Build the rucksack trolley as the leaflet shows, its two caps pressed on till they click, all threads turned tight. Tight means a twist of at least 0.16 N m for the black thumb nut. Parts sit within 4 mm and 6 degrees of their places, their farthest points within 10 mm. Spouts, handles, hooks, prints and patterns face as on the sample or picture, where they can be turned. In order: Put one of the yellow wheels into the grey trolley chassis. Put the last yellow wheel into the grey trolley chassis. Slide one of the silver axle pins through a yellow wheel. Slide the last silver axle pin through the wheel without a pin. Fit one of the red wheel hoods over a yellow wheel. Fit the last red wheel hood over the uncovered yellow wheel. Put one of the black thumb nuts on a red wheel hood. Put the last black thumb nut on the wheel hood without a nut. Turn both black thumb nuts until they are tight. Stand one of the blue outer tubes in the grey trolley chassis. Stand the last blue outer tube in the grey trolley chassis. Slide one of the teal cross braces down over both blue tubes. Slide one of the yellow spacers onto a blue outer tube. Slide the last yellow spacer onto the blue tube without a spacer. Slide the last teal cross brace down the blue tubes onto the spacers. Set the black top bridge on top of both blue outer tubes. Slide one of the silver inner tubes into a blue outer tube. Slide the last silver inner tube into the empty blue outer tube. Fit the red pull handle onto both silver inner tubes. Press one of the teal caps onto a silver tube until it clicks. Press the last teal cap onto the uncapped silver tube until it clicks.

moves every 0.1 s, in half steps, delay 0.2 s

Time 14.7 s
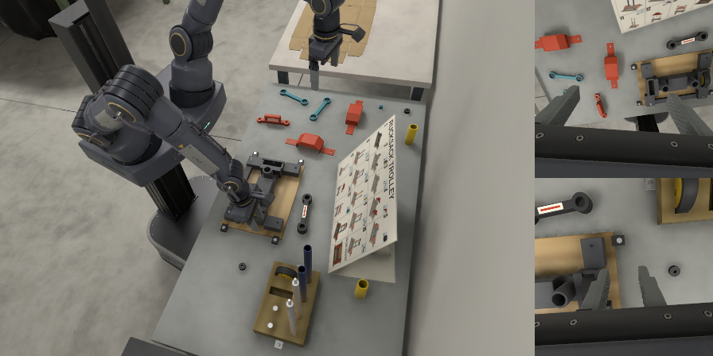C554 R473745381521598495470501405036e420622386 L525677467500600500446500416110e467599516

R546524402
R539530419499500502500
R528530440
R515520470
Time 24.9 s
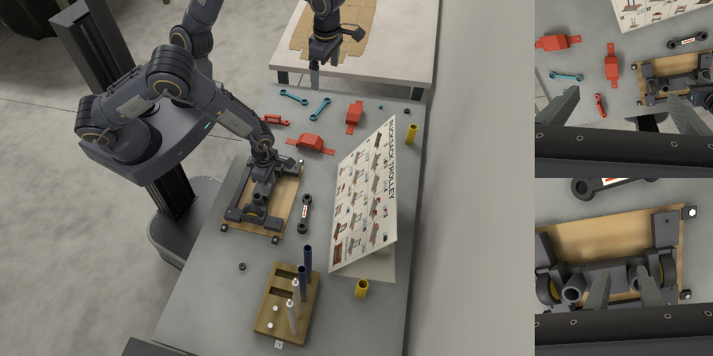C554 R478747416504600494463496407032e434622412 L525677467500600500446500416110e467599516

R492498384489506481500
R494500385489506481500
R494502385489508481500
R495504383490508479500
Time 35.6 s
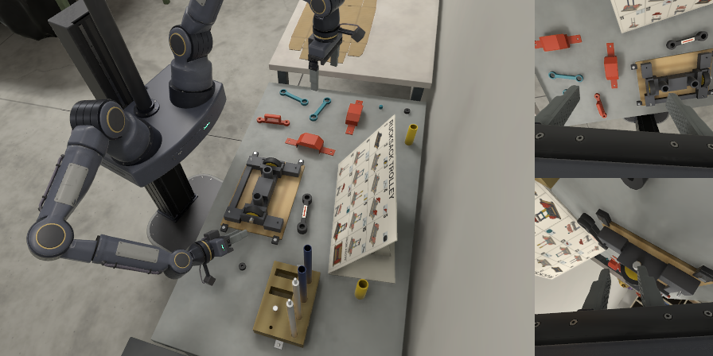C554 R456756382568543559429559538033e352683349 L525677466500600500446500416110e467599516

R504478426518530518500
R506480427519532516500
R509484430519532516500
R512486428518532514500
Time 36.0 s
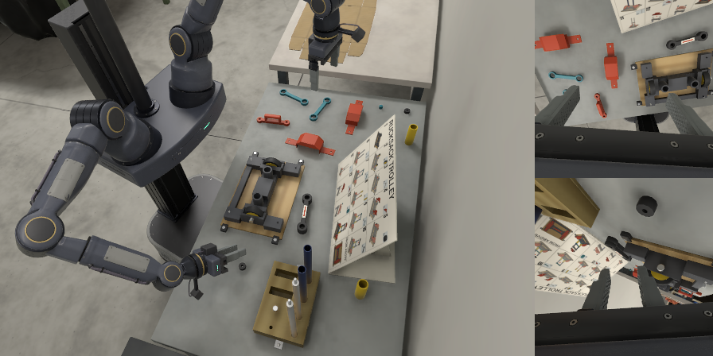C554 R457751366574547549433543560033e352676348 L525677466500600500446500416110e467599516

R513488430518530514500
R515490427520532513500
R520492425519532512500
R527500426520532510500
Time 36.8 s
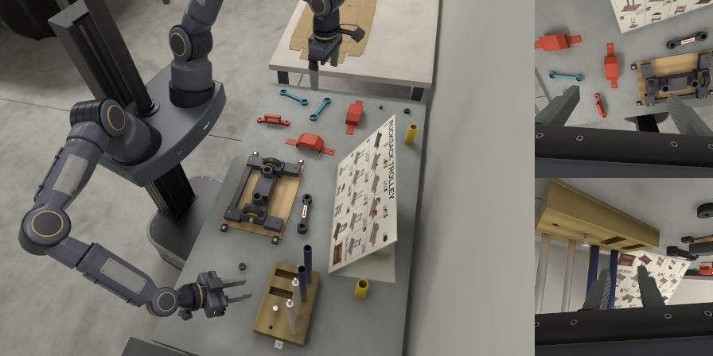C554 R465749335582550528462511592033e363673347 L525677466500600500446500416110e467599516

R547532474510518503500
R530520490506510501500
R510506498
hold
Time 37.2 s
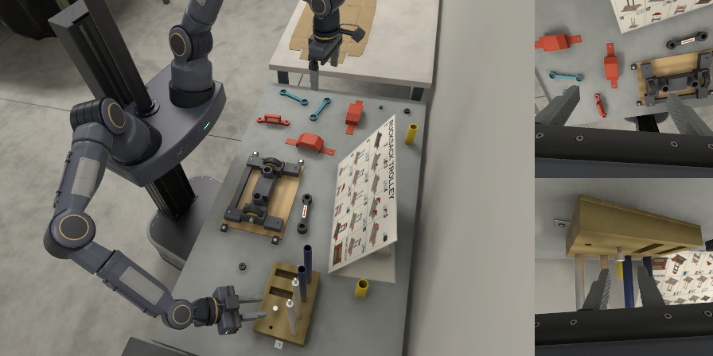C554 R476756327584550520477500597033e373679348 L525677466500600500446500416110e467599516

hold
R512508506
R527516509498500499500
R534520513
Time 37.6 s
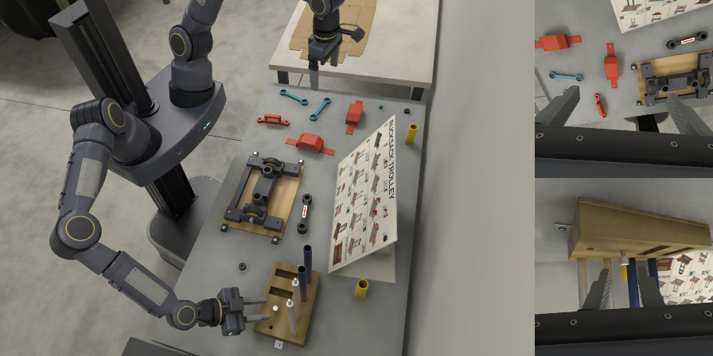C554 R477757326584550519478500598033e374680348 L525677466500600500446500416110e467599516

R528514507
R515508505
hold
hold
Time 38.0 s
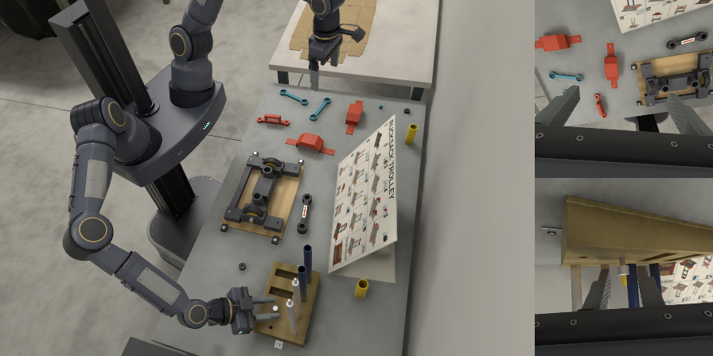C554 R483760328585550519478500598033e379684349 L525677466500600500446500416110e467599516

hold
R499498502500500500467
hold
hold
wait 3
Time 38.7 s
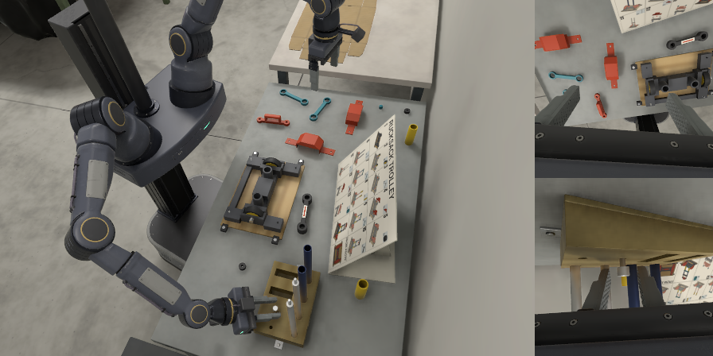C554 R483760328585550519478500598031e379684349 L525677466500600500446500416110e467599516

hold
hold
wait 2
R499472502
R498446504e486462493
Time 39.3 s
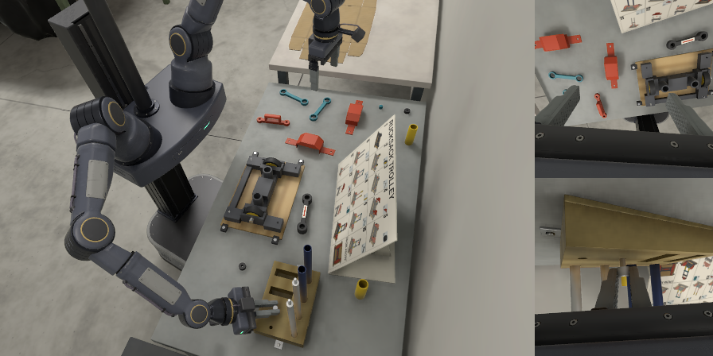C554 R483760328585550519478500598013e379684349 L525677466500600500446500416110e467599516

R497428510497500501500e477442493
R495432522495500502500
R489440553489500503500
R482456583482498504500
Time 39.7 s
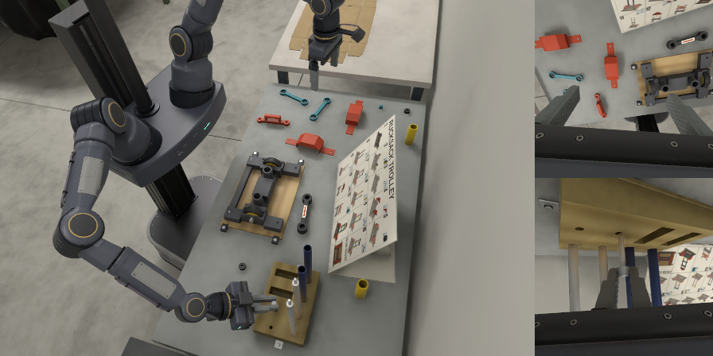C554 R482750329584551518478501598013e376677348 L525677466500600500446500416110e467599516

R476472604477496506500
R474482612473496509500
R474490617469496511500
R476494613469496511500
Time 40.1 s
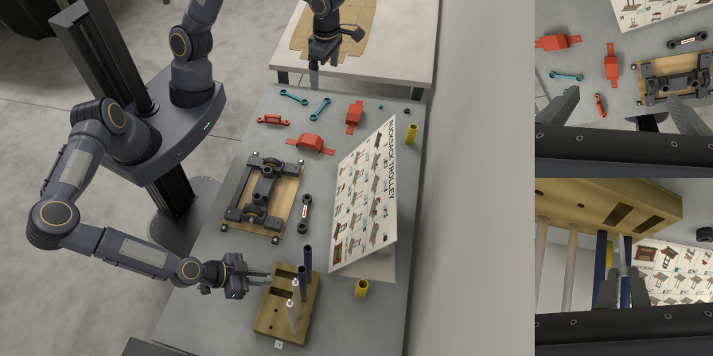C554 R478742349582557510477516596013e367662347 L525677466500600500446500416110e467599516

R478498617469494513500
R479500615469494516500
R484498615469494518500
R486498616468494519500e612454526
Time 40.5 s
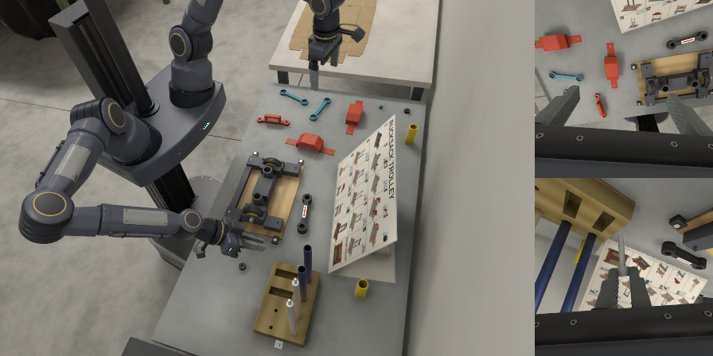C554 R474742372576565500471534589013e372656348 L525677466500600500446500416110e467599516

R489500614468494519500e631458538
R492498613469492522500e643466555
R496498613468492524500
R500498614468492527500
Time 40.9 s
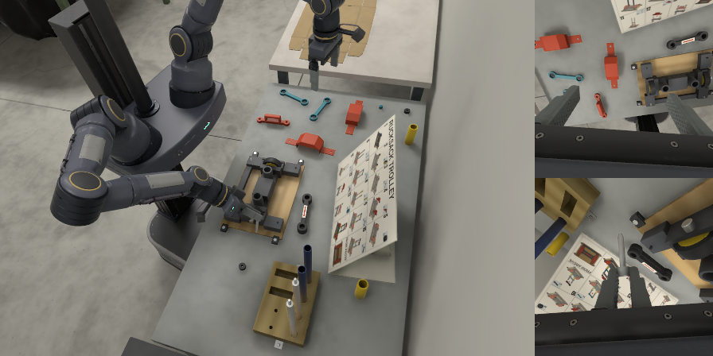C554 R471742396567573487461549578013e396648355 L525677467500600500446500416110e467599516

R504498612469492525500
R505496613471490526500
R509498615472490528500e612496624
R513500615473490531500e596504628
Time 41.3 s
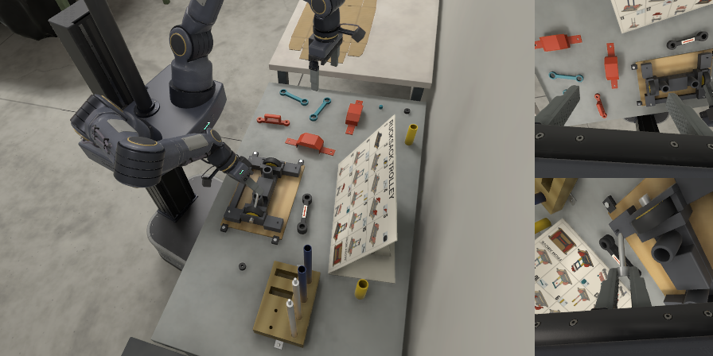C554 R472741418554580474447556564013e425644376 L525677467500600500446500416110e467599516

R514506613476490530500e581514627
R515510611477490531500e567518628
R518514610480490530500e555532625
R522518610480490530500e545540624
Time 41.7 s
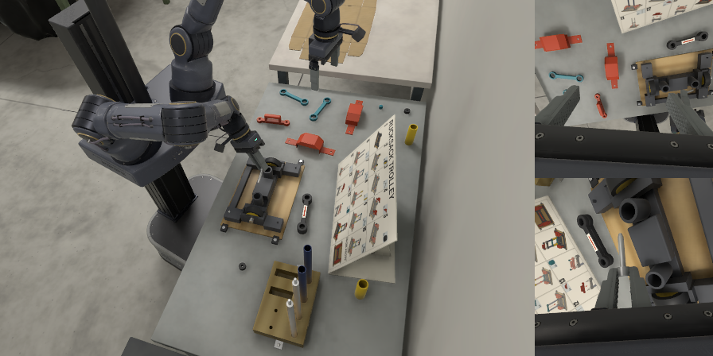C554 R475742439540584463433554551013e440645396 L525677467500600500446500416110e467599516

R528524608482490531500e536552624
R530530603483490529500e524560620
R533540598485492529500e514572622
R531548590488492528500e504582616
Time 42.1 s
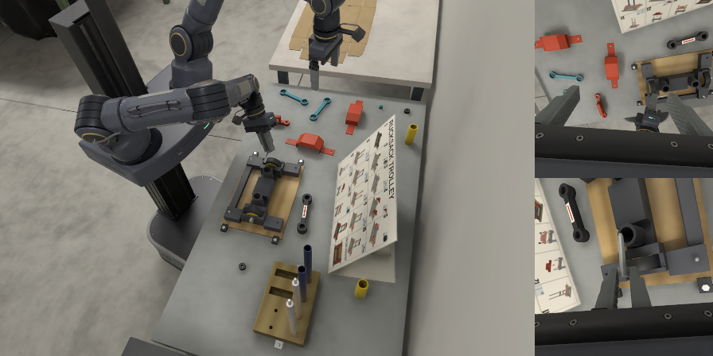C554 R481748464521585452417542537013e450656429 L525677467500600500446500416110e467599516

R525556565490494524500e494580596
R518562540493494519500
R508558506495496511500
R497550483497498505500
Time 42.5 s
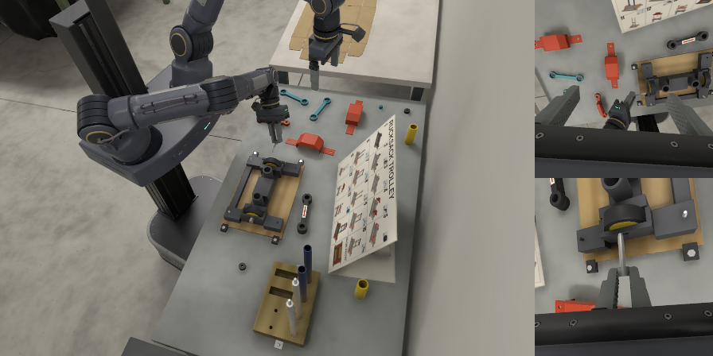C554 R486759479508584446409528530013e450672449 L525677467500600500446500416110e467599516

R497528480
R497508492
hold
R498498499500500500500
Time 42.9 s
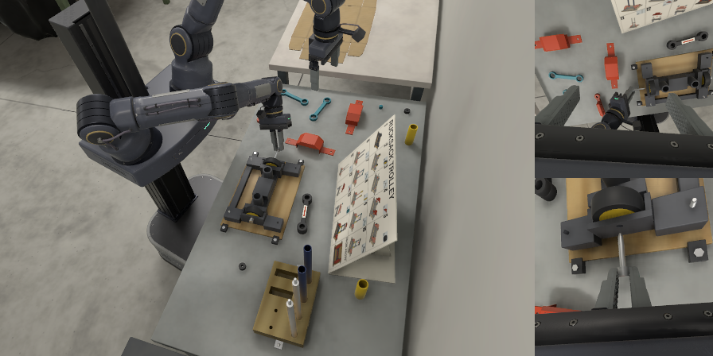C554 R486766476506583445408526529013e449677450 L525677467500600500446500416110e467599516

hold
hold
R496496495
R494494490503500499500
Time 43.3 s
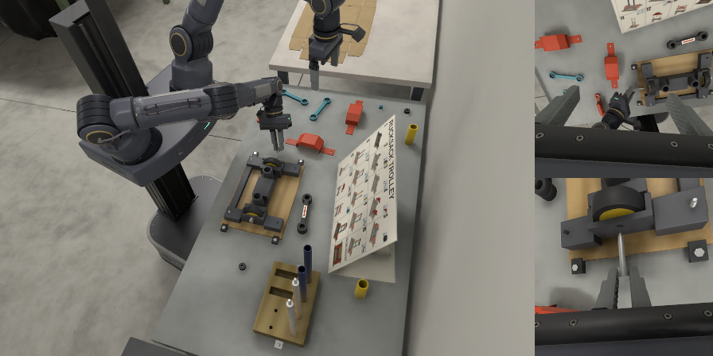C554 R486766476506583445408526529013e449677450 L525677467500600500446500416110e467599516

R495494484
R492496480
R488498471
R486498461
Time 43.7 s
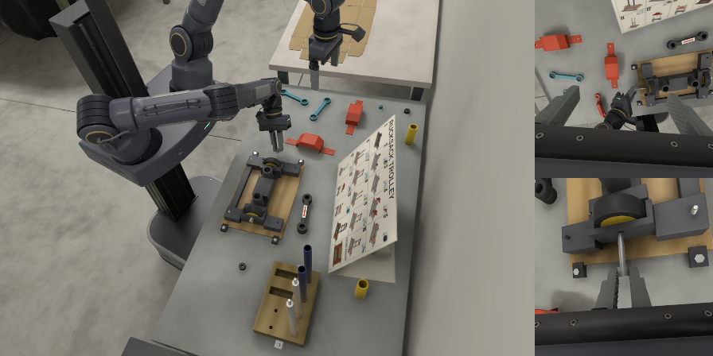C554 R485766474506584446408526529013e450676447 L525677467500600500446500416110e467599516

R486498457
R485498459
R489498469
R494498486
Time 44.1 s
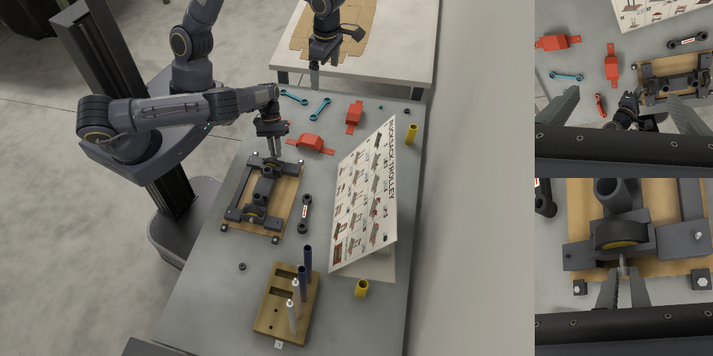C554 R483766467507584446408526529013e451673440 L525677467500600500446500416110e467599516

R496498495
hold
hold
hold
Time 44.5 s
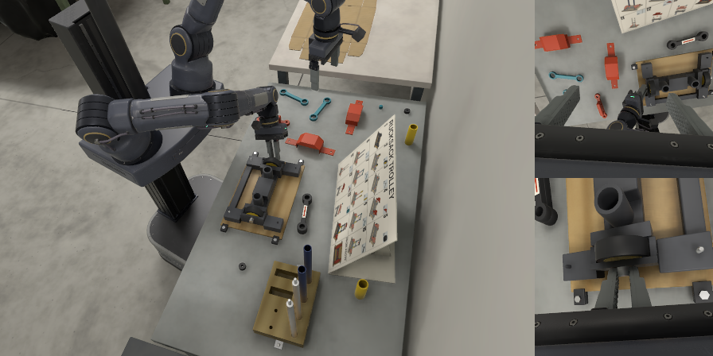C554 R482766464507584446408526529013e452672437 L525677467500600500446500416110e467599516

R497498496498500499516
hold
hold
hold
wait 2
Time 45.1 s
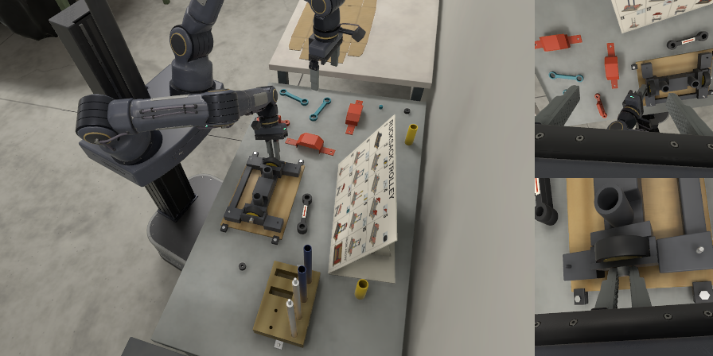C554 R482766464507584446408526529020e452672437 L525677467500600500446500416110e467599516

hold
hold
R501478507 L507520513500506500460
R498458517 L517542529500512500460
R491442518500500500500 L528566546500524500460
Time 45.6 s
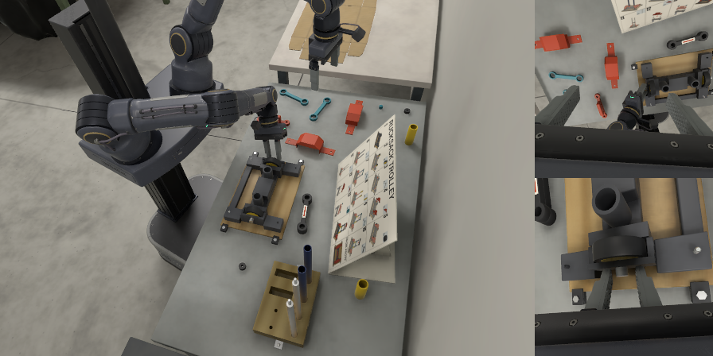C554 R481766464507584446408526529029e451671437 L525677467500600500446500416110e467600516

R479442503501498503500 L535576554500532500500
R466446469 L537580555500538500468
R453454438503496504500 L536576552501538498500
R447466415504496505500 L533572550499540497500
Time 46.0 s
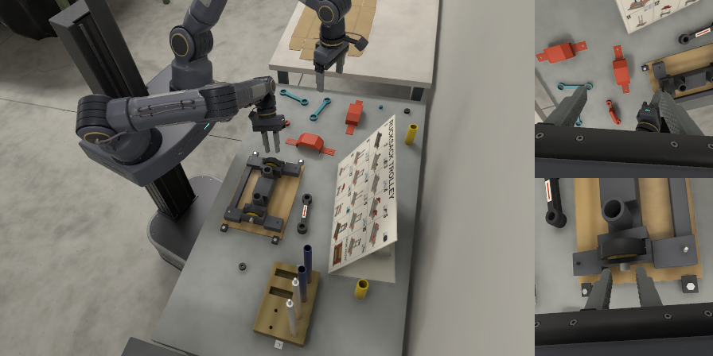C554 R480756466507584446408526529029e451665436 L531689475499600500434500425084e471603518

R445476405504494505500 L532570552501540498500
R444486402502494505500e478472399 L532566552500540500500
R444488402502494505500 L531566549500540500500
R443490406504494505500 L529564549498538499500
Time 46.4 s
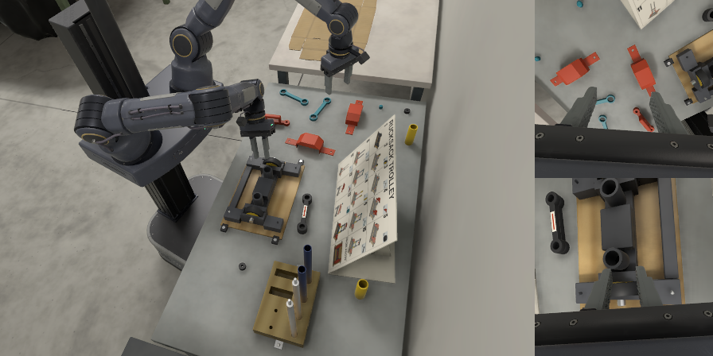C554 R470749451507586449406523526029e449655419 L538705486500600500416500446067e479609521

R441490405504494505500 L526562549499538497500
R438490406502494505500 L528562550501538498500
R439488408502494505500e446470416 L528564550501540498500
R437488407503492504500e437470416 L530566551500540500500
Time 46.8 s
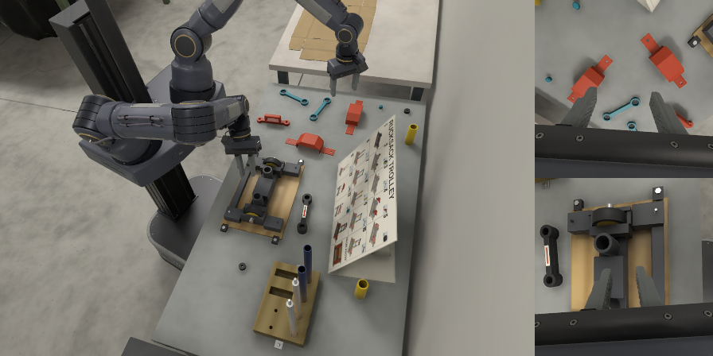C554 R458746429506587452404519522029e440647395 L546721497500600500403500475067e488619526

R435488408503492504500e431468420 L530568551500540500500
R434488410502492505500e426466429 L530570551501540498500
R434488410503492504500e417464433 L534576553499540497500
R431490411501492503500e410462438 L536580552499538497500
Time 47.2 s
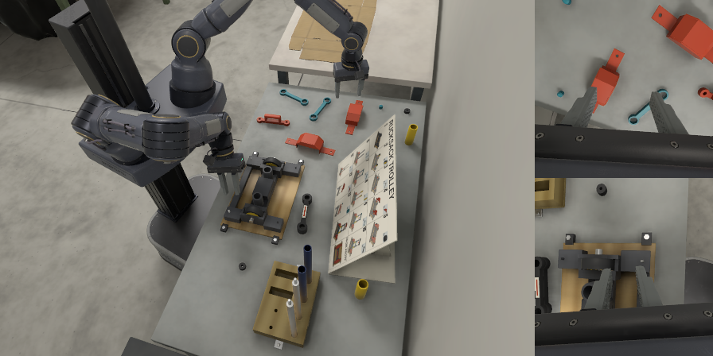C554 R445744410506588454403516516029e426640378 L552735508499600500400499503067e494631531

R430488413501494503500e404462446 L537582550500536500500
R427490414501494503500e399460455 L531576541500528500500
R427490414501492503500e397458465 L521560529501518498500
R424492416501492503500e394458475 L511534514
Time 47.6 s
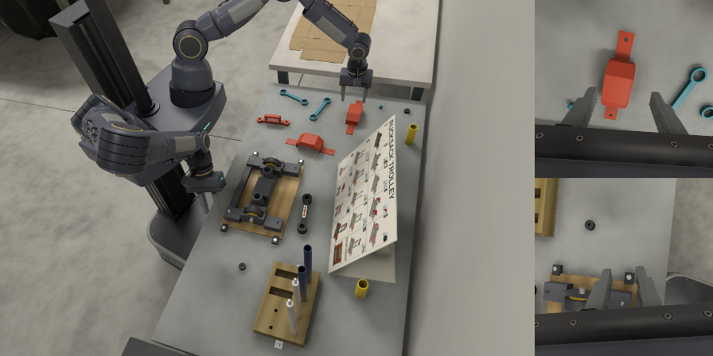C554 R431742392507589455402513511029e406632367 L560752519499600500404499529067e500648536

R423492422501494503500e394460484 L503510504501502498500
R417494426501494503500e394462493
R412494430499494502500e396464501 L497496501
R411494432499494502500
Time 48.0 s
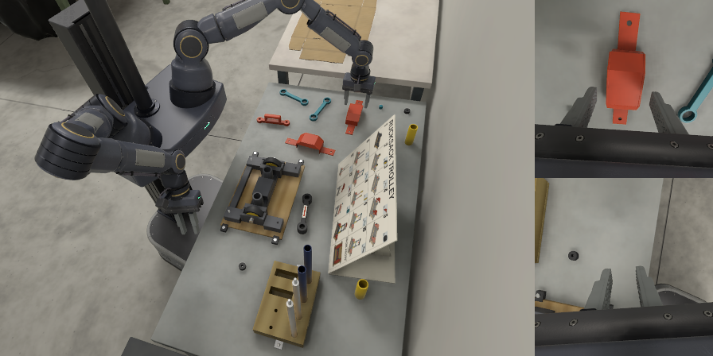C554 R416741375507590456401511506029e384623363 L562758521500600500406500534067e501652536

R416494432499494502500
R431492438
R448490449500498500500
R471492469
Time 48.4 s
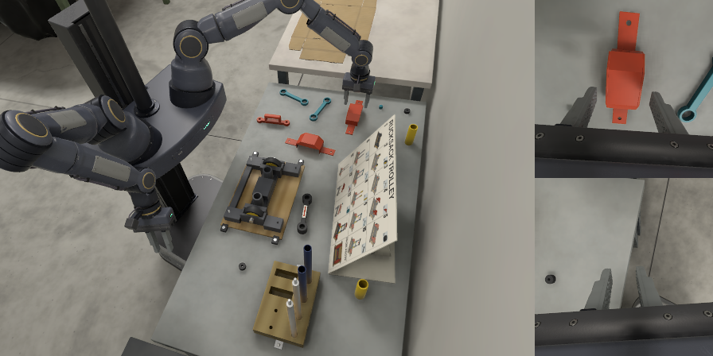C554 R401740363508590456401510502029e369617365 L562758521500600500406500534067e501652536

hold
R498500499
hold
hold
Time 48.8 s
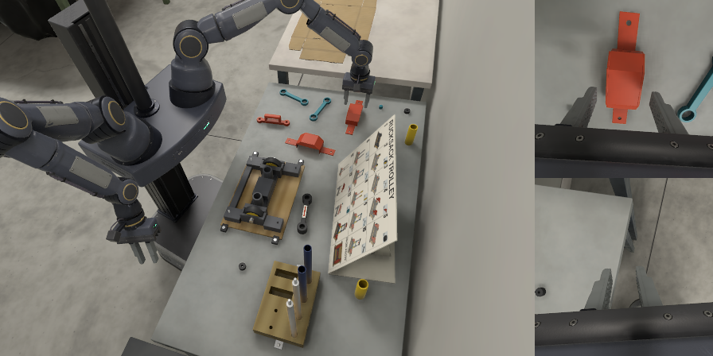C554 R394739356509590457401510501029e362613369 L562758521500600500406500534067e501652536

hold
L497496501
R498500499
hold
hold
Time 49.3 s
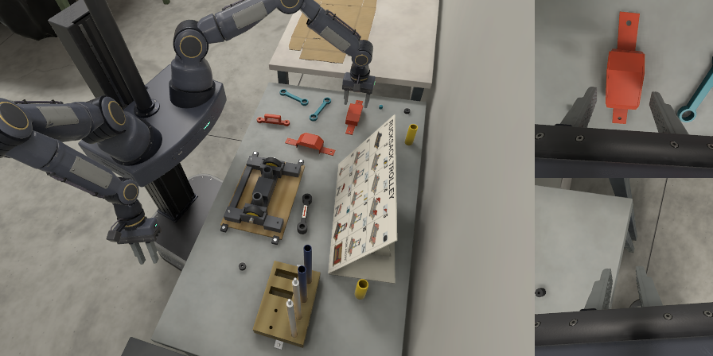C554 R394739356509590457401510501029e362613369 L562758521500600500406500534067e501652536

hold
L496520498498502499500
L496544498
L496556500
L500546500
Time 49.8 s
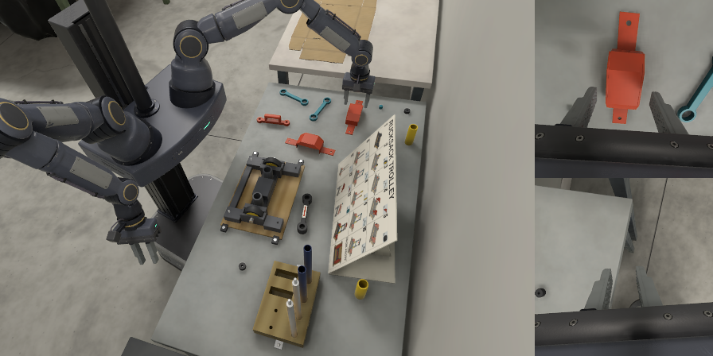C554 R394739356509590457401510501029e362613369 L562760521500600500406500535067e502655536

L500528500
hold
L497498501
hold
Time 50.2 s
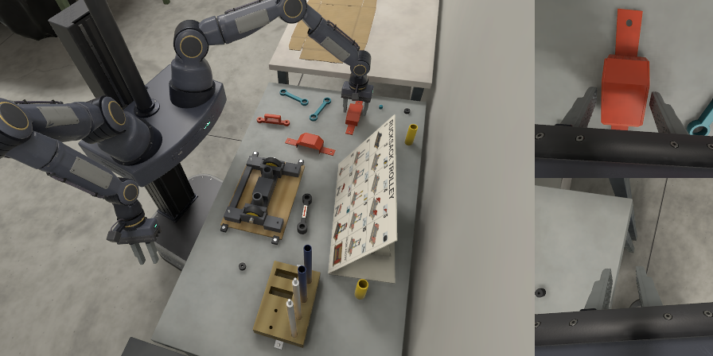C554 R394739356509590457401510501029e362613369 L562769521500600499406500535067e503660535

hold
L500498500500500500460
L500498500500500500460
L498498499500500500460
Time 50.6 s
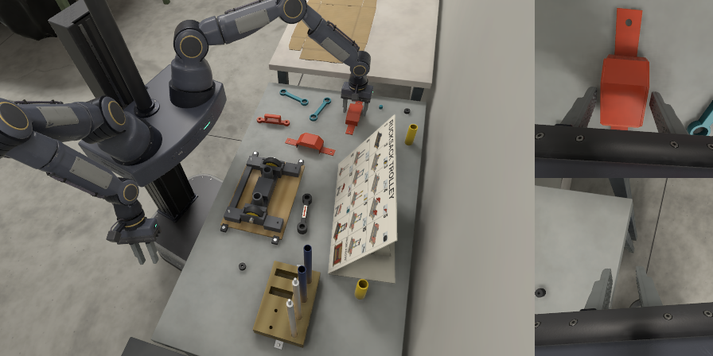C554 R394739356509590457401510501029e362613369 L562769521500600500406500535067e503660535

hold
L497498501500500500460
L497498501500500500490
L497498501500500500490
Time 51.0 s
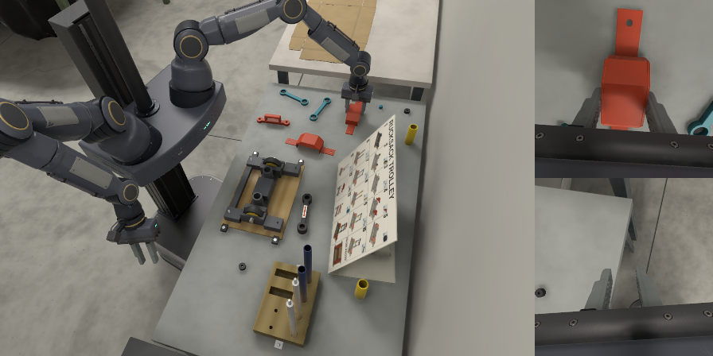C554 R394739356509590457401510501029e362613369 L562769521500600500406500535050e503660535

L499498502500500500490
hold
hold
L498498499
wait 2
L496472498
L491448491500498500500
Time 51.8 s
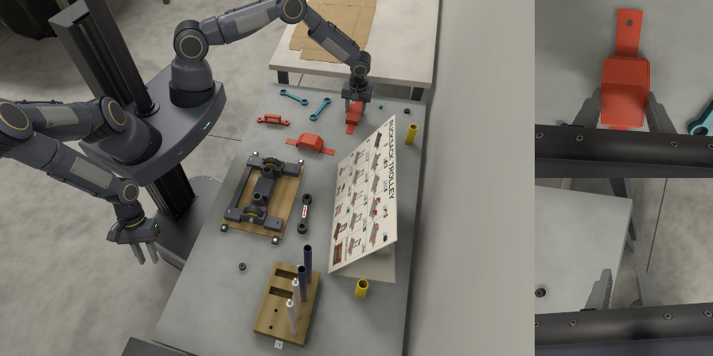C554 R394739356509590457401510501029e362613369 L562769521500600500406500535050e503660535

L475434469498490499500
L454438445498482499500
L439450426498474499500
L431464415499470502500
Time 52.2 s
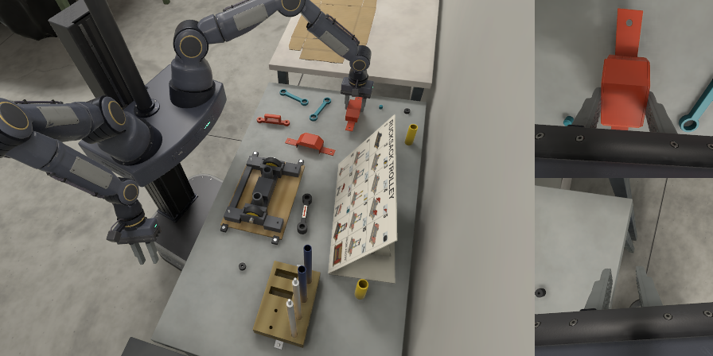C554 R394739356509590457401510501029e362613369 L560761519500600499405500532050e502652535

L426478411498468504500
L424482407497468501500
L425486410497466501500
R499500502 L425486410497464501500
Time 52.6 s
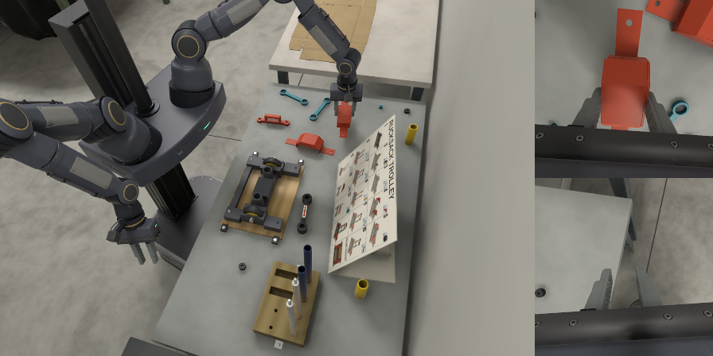C554 R394739356509590457401510501029e362613369 L547753502500600498401501513050e498637527

L425488410499464502500
L424486412499462502500
L424484412499462502500
L421484413499460502500
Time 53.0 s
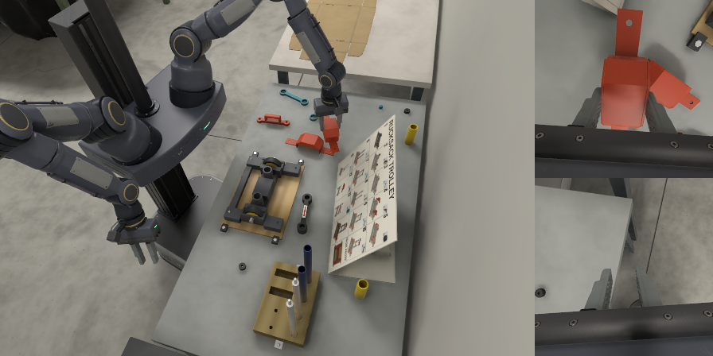C554 R394739356509590457401510501029e362614369 L530750481501600497401500485050e493627510

L421484413499460502500
L422484415499460502500
L420484414499460502500
L418484413499462502500
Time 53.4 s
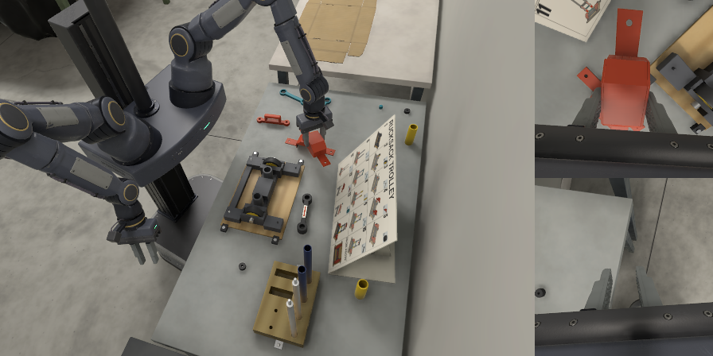C554 R394739356509590457401510501029e362614369 L514747462501600497409499458050e486621494

L419486416499462502500
L420488414499462502500
L420490414501462503500
L421492413502462501500
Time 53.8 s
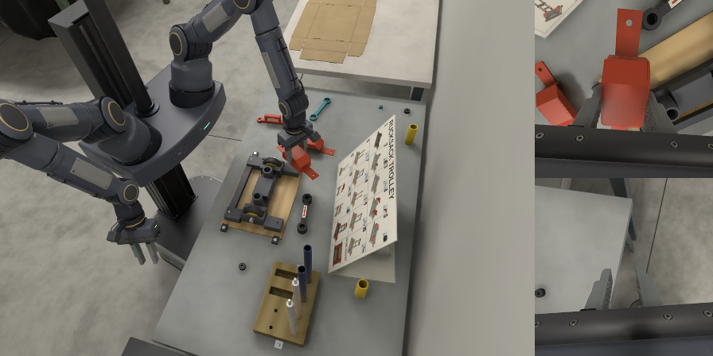C554 R394739356509590457401510501029e362614369 L498744445501600497425498434050e474617477

L423494414500464500500
L421498413500466500500
R499498502 L423502414499468502500
L424510416502468501500
